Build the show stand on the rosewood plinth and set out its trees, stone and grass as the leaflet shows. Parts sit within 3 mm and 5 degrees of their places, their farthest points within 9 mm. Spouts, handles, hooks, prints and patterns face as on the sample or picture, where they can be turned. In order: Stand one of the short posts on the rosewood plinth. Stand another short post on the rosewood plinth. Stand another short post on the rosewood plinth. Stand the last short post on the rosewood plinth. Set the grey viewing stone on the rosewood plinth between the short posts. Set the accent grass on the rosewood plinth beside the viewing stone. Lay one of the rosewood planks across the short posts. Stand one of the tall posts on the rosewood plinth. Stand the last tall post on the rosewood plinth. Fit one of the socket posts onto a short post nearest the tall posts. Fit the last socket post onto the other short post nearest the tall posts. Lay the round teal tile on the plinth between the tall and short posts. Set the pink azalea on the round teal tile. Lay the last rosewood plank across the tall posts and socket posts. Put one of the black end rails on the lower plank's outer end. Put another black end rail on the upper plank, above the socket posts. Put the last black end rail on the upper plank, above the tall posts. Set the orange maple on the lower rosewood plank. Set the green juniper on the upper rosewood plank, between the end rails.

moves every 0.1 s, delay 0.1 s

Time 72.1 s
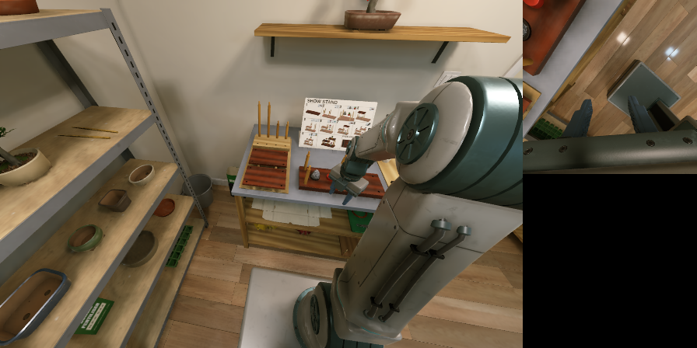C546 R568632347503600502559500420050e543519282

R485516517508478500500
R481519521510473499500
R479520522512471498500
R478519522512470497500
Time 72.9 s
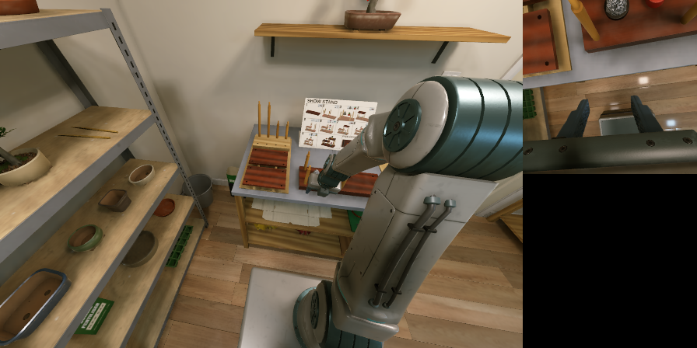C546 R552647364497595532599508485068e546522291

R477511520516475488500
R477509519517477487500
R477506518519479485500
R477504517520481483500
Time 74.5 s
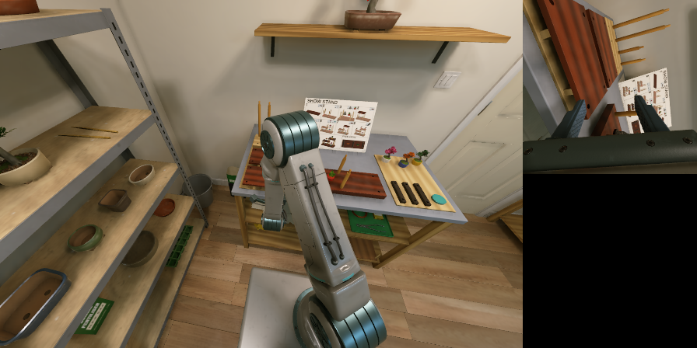C546 R514650382514524596515404522068e510548324

R493499499503499490500
R497499500
hold
hold
R493508504
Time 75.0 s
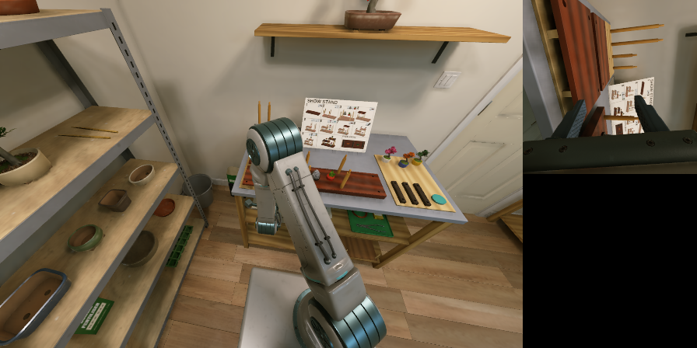C546 R511650382515518597502402518068e503552324

R485516508
R477524512
R475526515
R481522517e492523512
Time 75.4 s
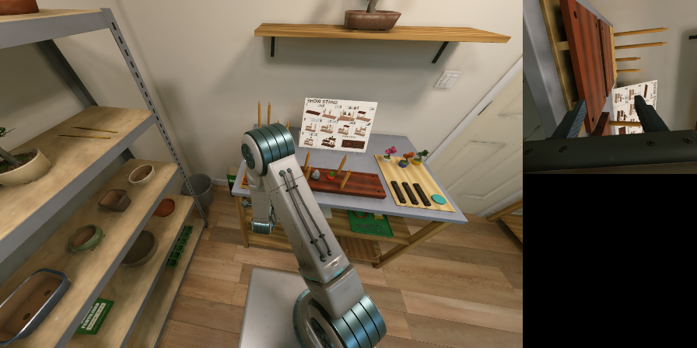C546 R505656385515518597503402518068e499558327

R488514518
R497506519
R501501520
R503500519
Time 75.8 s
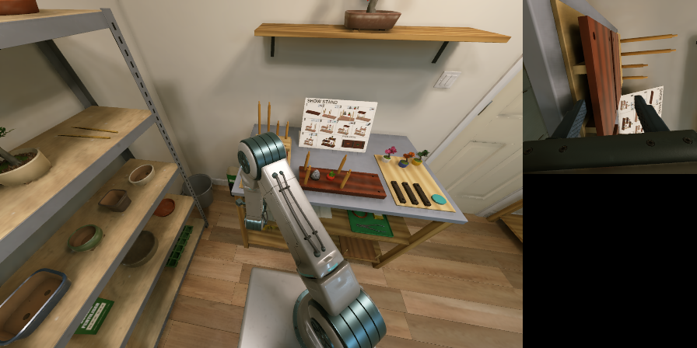C546 R499662393515518597502402518068e497565331

R504500517
R503500510
R501500504
hold
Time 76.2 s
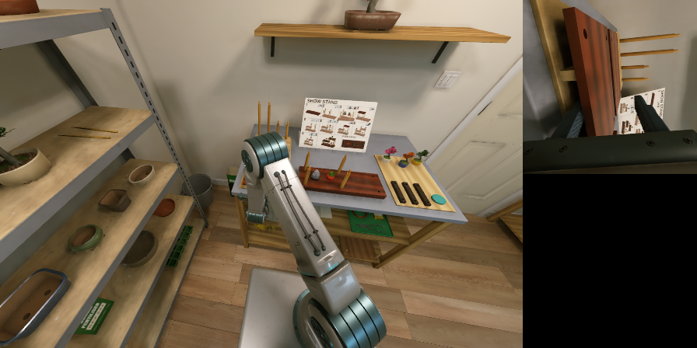C546 R501662399515518597503402518068e499565332

R500500500500500501460
R500500500500500501460
R500499500500500500460
R500499499500500500472
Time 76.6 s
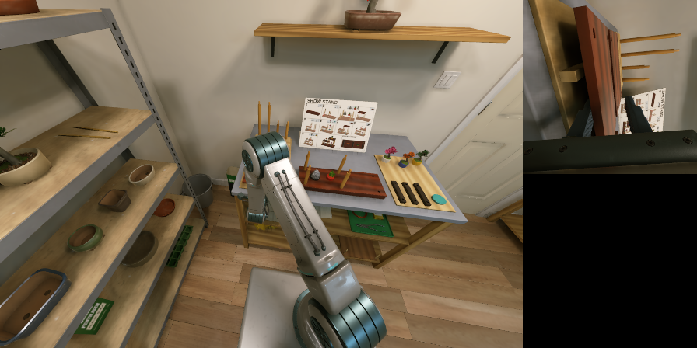C546 R501663400515518597503402518028e499565332

hold
hold
R500500500
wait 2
R500489500
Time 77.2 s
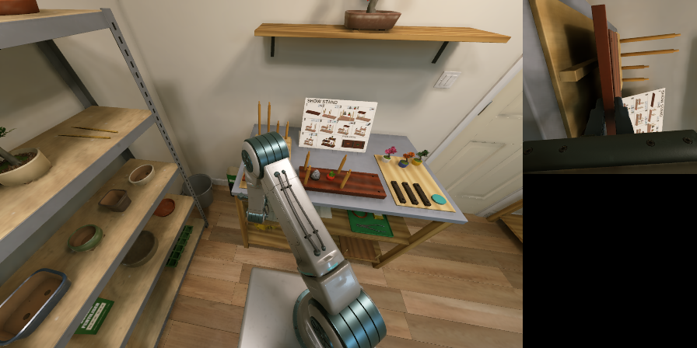C546 R501662399515518597503402518012e499565332

R502477500500499500500
R509465503500499499500
R517460506499498497500
R528457509498496496500
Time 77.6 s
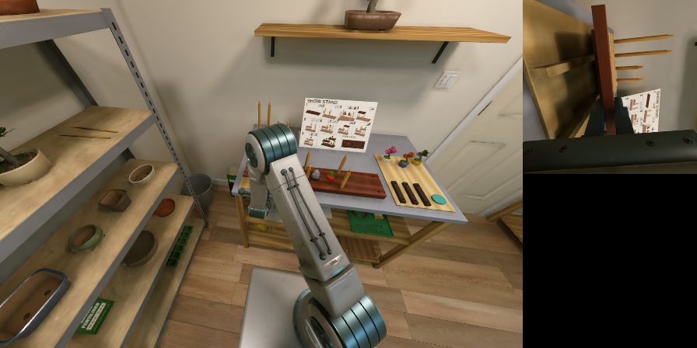C546 R503653400514520597502402520012e502557328

R538455510497495495500
R545455511497495495500e543461475
R548459509498495496500
R554467505499495498500
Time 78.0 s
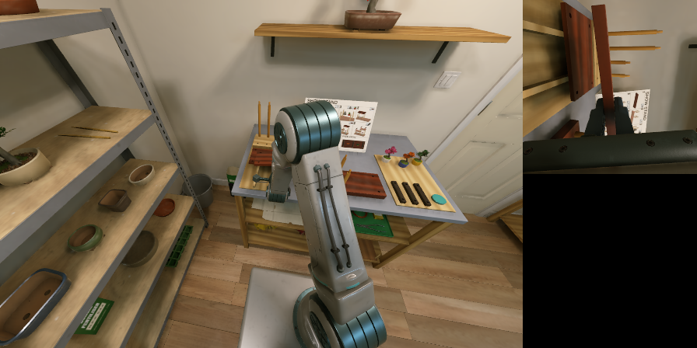C546 R519635404508524597494403525012e516540318

R557476502500495499500
R561488496502497501500
R563497492505499503500
R564501488509503504500
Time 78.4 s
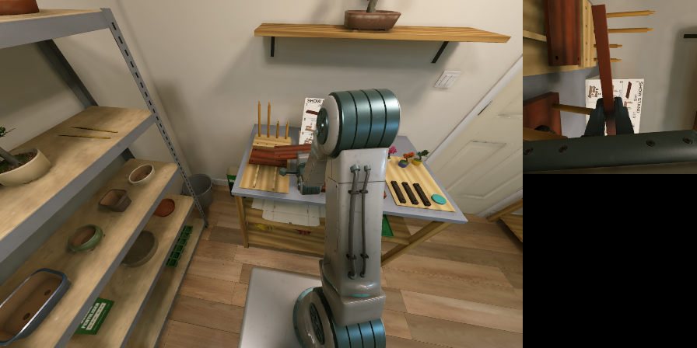C546 R543627404502524597492403524012e532532312

R563501486513506504500
R559500485515509503500
R552501486514510503500
R535508490510507502500
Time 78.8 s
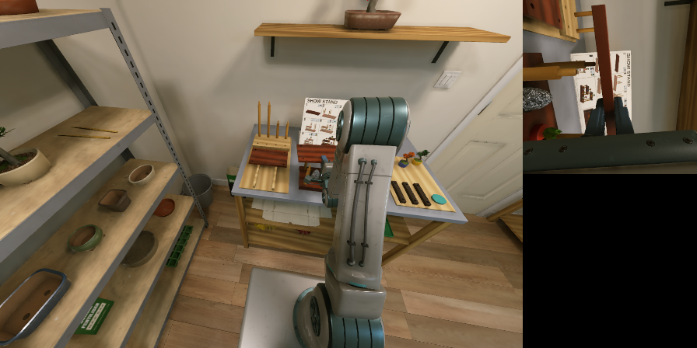C546 R568627398510507599499400507012e544538320

R518514494506504501500
R506511498
R501504500
hold
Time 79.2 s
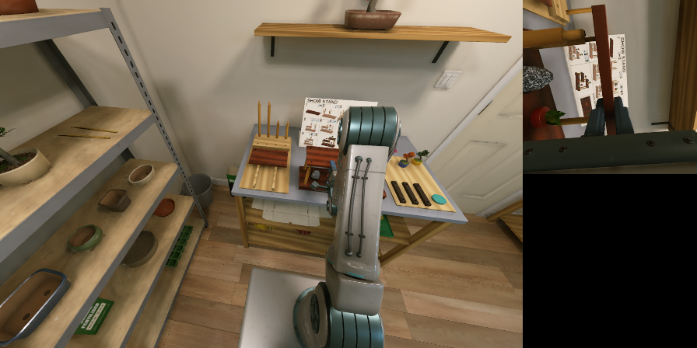C546 R576631396516500599501400500012e550546328

hold
R499504501
R499508501500499499500
R500510501
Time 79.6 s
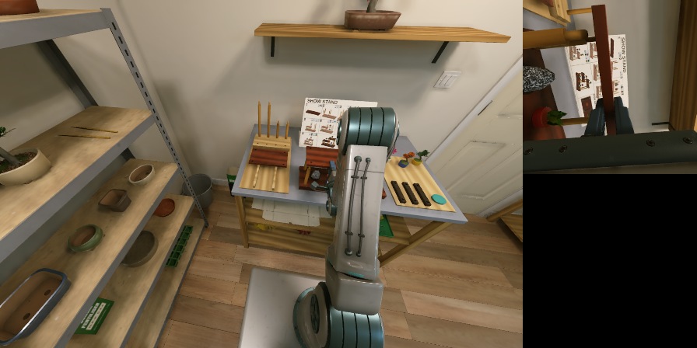C546 R575633397515500599501400500012e550547329

R500509500
R500510501
R500514501498500499500
R500517501496500499500e503507506
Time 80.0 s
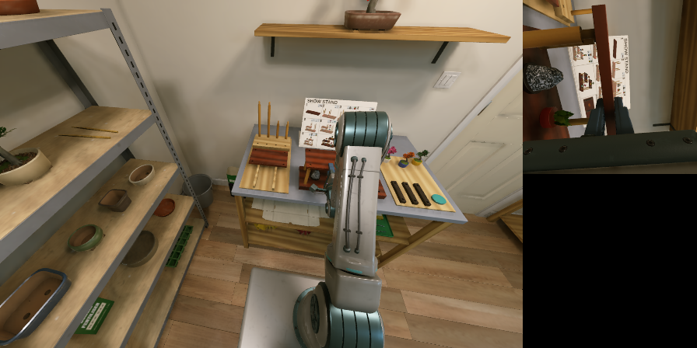C546 R576636397515500599500400500012e550551332

R500518501494500499500
R500514501494500498500
hold
hold
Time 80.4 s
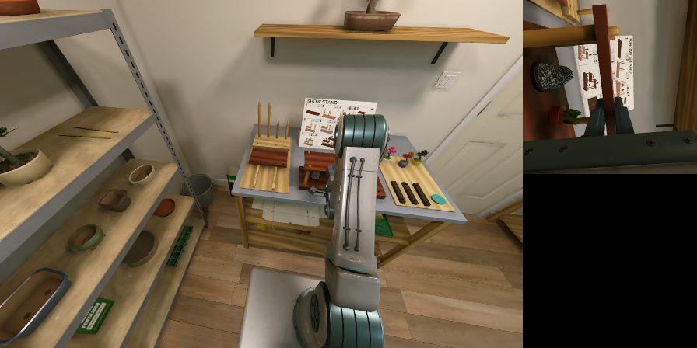C546 R576640397514501599499400501012e551554334

R500505501498500500500
R500502500501500501516
R500501500
hold
hold
